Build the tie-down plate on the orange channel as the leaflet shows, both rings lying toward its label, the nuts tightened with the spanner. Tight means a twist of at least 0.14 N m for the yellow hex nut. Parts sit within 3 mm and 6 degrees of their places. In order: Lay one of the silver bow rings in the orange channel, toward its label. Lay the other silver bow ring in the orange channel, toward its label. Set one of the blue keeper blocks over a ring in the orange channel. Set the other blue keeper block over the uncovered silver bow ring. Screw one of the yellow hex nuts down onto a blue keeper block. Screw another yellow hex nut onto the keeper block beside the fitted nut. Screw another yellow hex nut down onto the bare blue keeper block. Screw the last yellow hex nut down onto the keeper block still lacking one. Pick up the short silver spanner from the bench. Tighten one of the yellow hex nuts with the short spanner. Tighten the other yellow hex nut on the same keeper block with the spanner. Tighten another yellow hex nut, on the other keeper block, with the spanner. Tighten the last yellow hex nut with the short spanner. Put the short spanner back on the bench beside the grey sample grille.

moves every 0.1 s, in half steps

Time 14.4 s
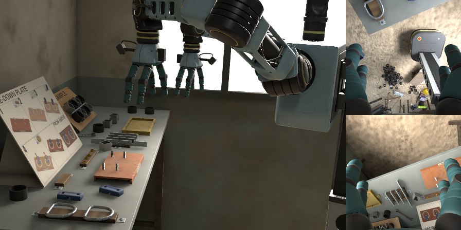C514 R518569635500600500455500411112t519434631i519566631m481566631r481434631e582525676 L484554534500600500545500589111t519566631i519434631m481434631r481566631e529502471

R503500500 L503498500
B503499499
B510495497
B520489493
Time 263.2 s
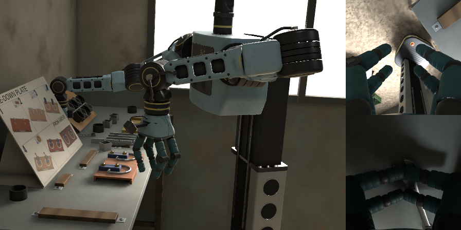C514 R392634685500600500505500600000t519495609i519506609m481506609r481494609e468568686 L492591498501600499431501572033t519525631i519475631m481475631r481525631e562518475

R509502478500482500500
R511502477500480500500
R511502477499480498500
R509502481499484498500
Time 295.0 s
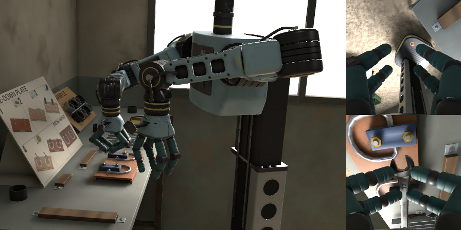C514 R453617601500599511402498521018t519482608i519516608m481511609r481491609e459565671 L492591498501600499431501572033t519525631i519475631m481475631r481525631e562518475

R463500510498454501500
R464502509498458501500
R470510507500464503500
R478518507501472502500
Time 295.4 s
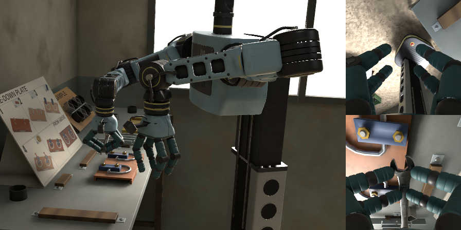C514 R447618602497599510400497497018t519482608i519516608m481511609r481491609e459563672 L492591498501600499431501572033t519525631i519475631m481475631r481525631e562518475

R486530505
R494536502500492500500
R500532497
R505522494
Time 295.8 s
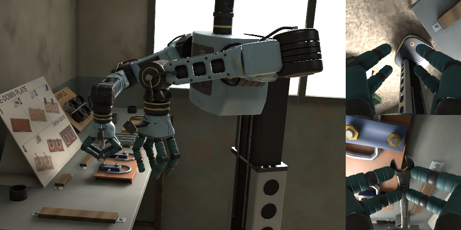C514 R446623602497599511400497492018t519482608i519516608m481511609r481491609e459564672 L492591498501600499431501572033t519525631i519475631m481475631r481525631e562518475

R506512491
R507506492
hold
R503500498
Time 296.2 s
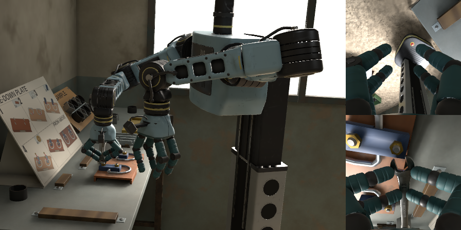C514 R446625600496599510400497492018t519482608i519516608m481511609r481491609e459565670 L492591498501600499431501572033t519525631i519475631m481475631r481525631e562518475

hold
R501498502
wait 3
R503498500500502500500
R503500498502504499500
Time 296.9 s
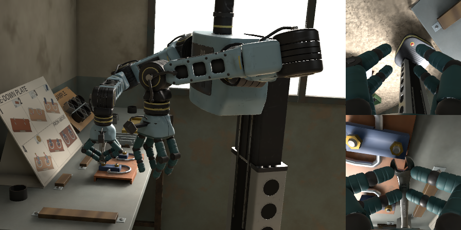C514 R446625600497599510400497492018t519482608i519516608m481511609r481491609e459566670 L492591498501600499431501572033t519525631i519475631m481475631r481525631e562518475

R505500494
R505500494e495496489
R506498491500502500500
R504498492
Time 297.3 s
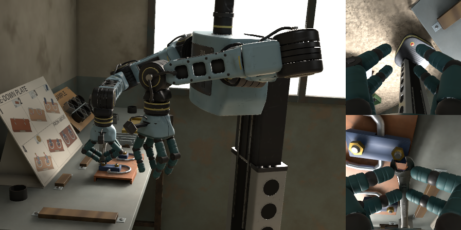C514 R447625598497599511400498494018t519482608i519516608m481511609r481491609e459565669 L492591498501600499431501572033t519525631i519475631m481475631r481525631e562518475

R504498495
hold
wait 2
R503498498
R506498491
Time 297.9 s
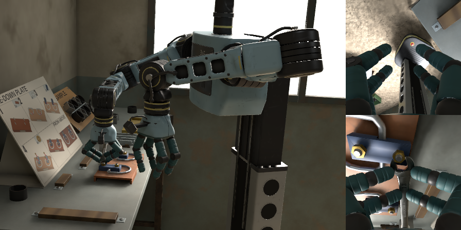C514 R447625598497599511400498494018t519482608i519516608m481511609r481491609e458565668 L492591498501600499431501572033t519525631i519475631m481475631r481525631e562518475

R506498488
R506500491500502500500
R506500495500514500500
R510500500500530500500
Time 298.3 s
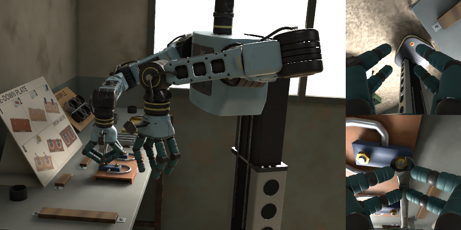C514 R448625596498599511400498496018t519482608i519516608m481511609r481491609e458566666 L492591498501600499431501572033t519525631i519475631m481475631r481525631e562518475

R511498502500542500500
R511498502500546500500
R513498501500546500500
R513498501500546500500
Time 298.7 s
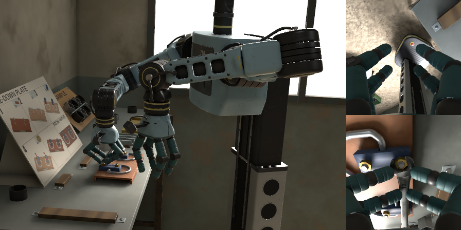C514 R450625596500599512402498521018t519482608i519516608m481511609r481491609e459568666 L492591498501600499431501572033t519525631i519475631m481475631r481525631e562518475

R512498499500546500500
R512498499500548500500
R512498499500548500500
R510498497500548500500e504506499
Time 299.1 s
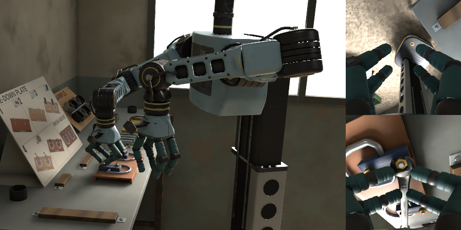C514 R452625595504599511411498546018t519482608i519516608m481511609r481491609e460570665 L492591498501600499431501572033t519525631i519475631m481475631r481525631e562518475

R510498497500548500500
R509498496500544500500i500486491m500482481
R508498497500532500500
hold
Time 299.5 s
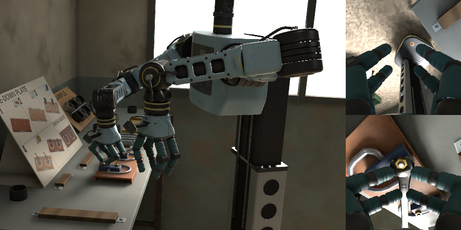C514 R453625595506599510424498565018t519482608i519516608m481511609r481491609e461571665 L492591498501600499431501572033t519525631i519475631m481475631r481525631e562518475

hold
hold
hold
R500498503498496501500
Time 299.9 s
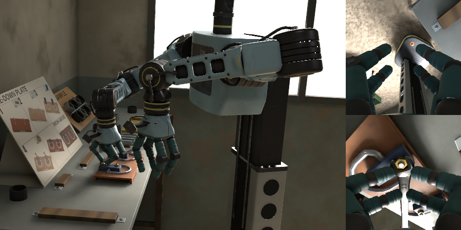C514 R453625594506599510427498568018t519482608i519516608m481511609r481491609e461571665 L492591498501600499431501572033t519525631i519475631m481475631r481525631e562518475

R500498503498490501500
R499498506500488500500
R501498504500490500500
R503500508
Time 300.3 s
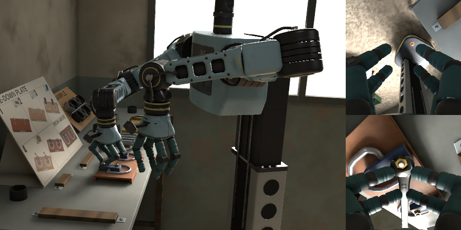C514 R453625595506599510423498564018t519482608i519516608m481511609r481491609e461571665 L492591498501600499431501572033t519525631i519475631m481475631r481525631e562518475

R504500512
R508494521
R512484526
R512462526
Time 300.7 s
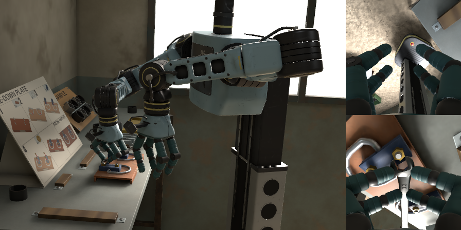C514 R454624597505599510422498563018t519482608i519516608m481511609r481491609e462571668 L492591498501600499431501572033t519525631i519475631m481475631r481525631e562518475

R508440524
R497434547500504500500
R488444575498508501500
R478464608498514501500
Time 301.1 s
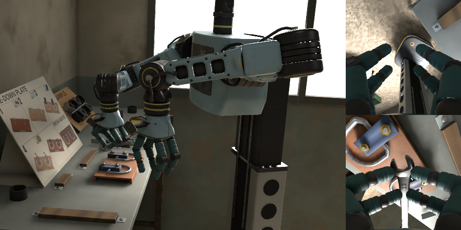C514 R454615604505599509424498565018t519482608i519516608m481511609r481491609e462568675 L492591498501600500431501572033t519525631i519475631m481475631r481525631e562518475

R471482630497516502500e539458620
R468492640497518502500e552450625
R466496644497518502500e563442623
R469498644497518502500
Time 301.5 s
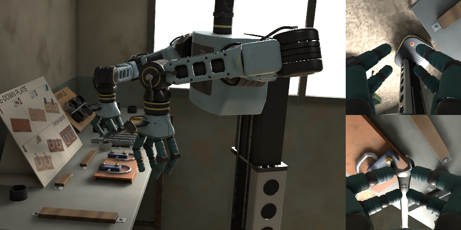C514 R448612628504600505431499573018t519482608i519516608m481511609r481491609e470560695 L492591498501600499431501572033t519525631i519475631m481475631r481525631e562518475

R466498644497518502500
R468498642497520502500
R468496642498520504500
R468496642498518504500
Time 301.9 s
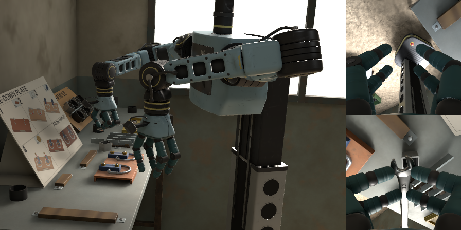C514 R442612652503600502440500580018t519482608i519516608m481511609r481491609e483548711 L492591498501600499431501572033t519525631i519475631m481475631r481525631e562518475

R465498642498518504500
R458500640498518504500
R448502632498518504500
R428508612498518504500
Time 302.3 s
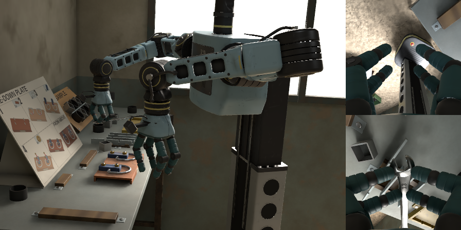C514 R434613674501600500448500585018t519482608i519517608m481511609r481491609e493538718 L492591498501600499431501572033t519525631i519475631m481475631r481525631e562518475

R411514588500516503500
R396522561501514502500
R391524540501514502500
R394526521
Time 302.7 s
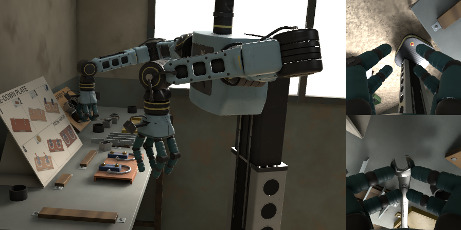C514 R419616685501600499455501589018t519482608i519517608m481511609r481491609e487544715 L492591498501600499431501572033t519525631i519475631m481475631r481525631e562518475

R399526507502508503500
R409526495e432544441
R418524486t500510494i500486489
R430528482
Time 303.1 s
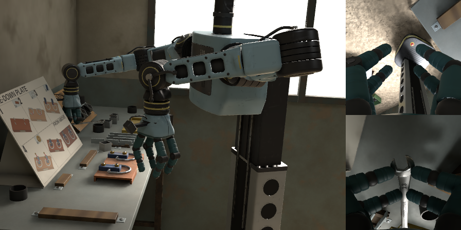C514 R402621685501600499458501591018t519482608i519517608m481511609r481491609e476552705 L492591498501600499431501572033t519525631i519475631m481475631r481525631e562518475

R444534481
R458540484
R471544487
R483546490501500502500
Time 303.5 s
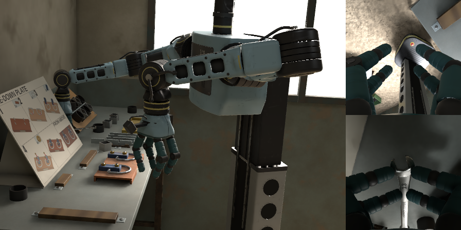C514 R395628683500600500458500591018t519482608i519516608m481511609r481491609e469556697 L492591498501600499431501572033t519525631i519475631m481475631r481525631e562518475

R492544493
R498538497
R502530499
R502518499
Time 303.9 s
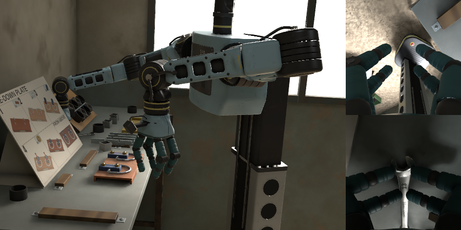C514 R394634683500600500458500591018t519482608i519516608m481511609r481491609e467559693 L492591498501600499431501572033t519525631i519475631m481475631r481525631e562518475

R503508498
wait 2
Rt500508495i500489492m500486486r500512490
Rt500503499i500496498m500495496r500504497
Rt500499500i500501500m500501500r500499500
Rt500496500i500503500m500503500r500496500
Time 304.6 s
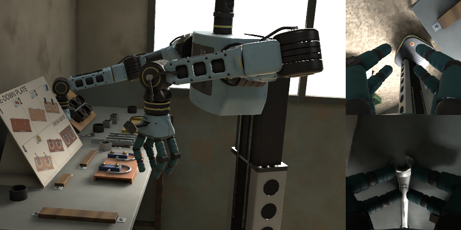C514 R394635683500600500458500591019t519482608i519517608m481512609r481491609e467560693 L492591498501600499431501572033t519525631i519475631m481475631r481525631e562518475

Rt500495500i500506500m500506500r500494500
hold
Rt500499500
Rt500501500i500501500m500505500r500495500
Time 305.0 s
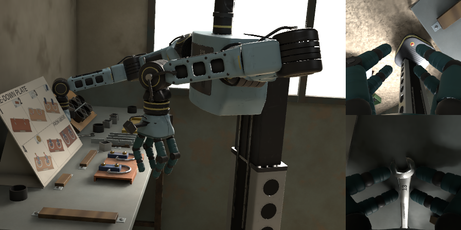C514 R394635683500600500458500591028t519478608i519522608m481517609r481485609e467560693 L492591498501600499431501572033t519525631i519475631m481475631r481525631e562518475

Rt500501501i500500501m500505500r500493500
hold
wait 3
R502498499
hold
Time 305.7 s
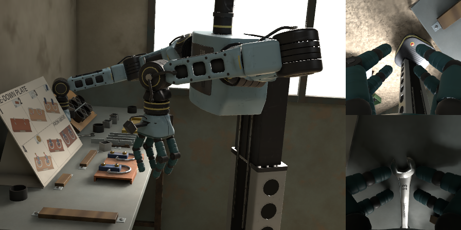C514 R394635683500600500458500591027t519478609i519522609m481522609r481478609e467560693 L492591498501600499431501572033t519525631i519475631m481475631r481525631e562518475

hold
R503480500
R503460500
R508442501
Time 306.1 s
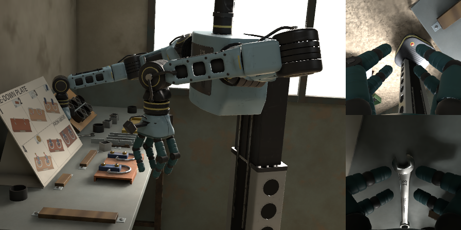C514 R394631683500600500458500591027t519478609i519522609m481522609r481478609e468559694 L492591498501600499431501572033t519525631i519475631m481475631r481525631e562518475

R515436504
R532436509
R548442515
R569452519
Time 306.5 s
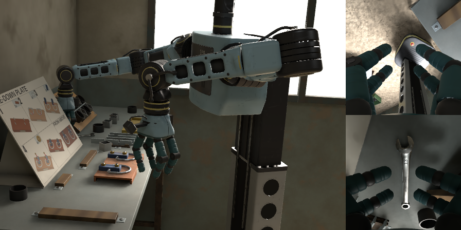C514 R399621684499600501458499591027t519478609i519522609m481522609r481478609e472555701 L492591498501600499431501572033t519525631i519475631m481475631r481525631e562518475

R583458518
R599460509
R609454497
R614448483
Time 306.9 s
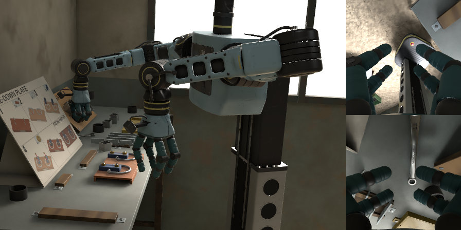C514 R414614685498600501458499591027t519478609i519522609m481522609r481478609e484547712 L492591498501600499431501572033t519525631i519475631m481475631r481525631e562518475

R616444472498502497500
R610440457498504497500
R602438443498506497500
R589436425498508497500
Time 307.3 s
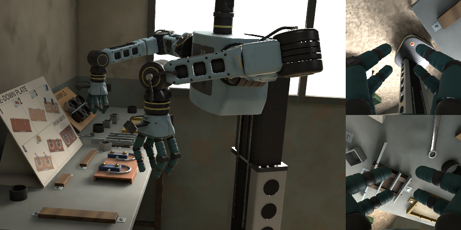C514 R432604678498600500460499592027t519478609i519522609m481522609r481478609e495535719 L492591498501600499431501572033t519525631i519475631m481475631r481525631e562518475

R575436413498510497500
R565434403498512497500
R559436402498512497500
R555440405499512498500
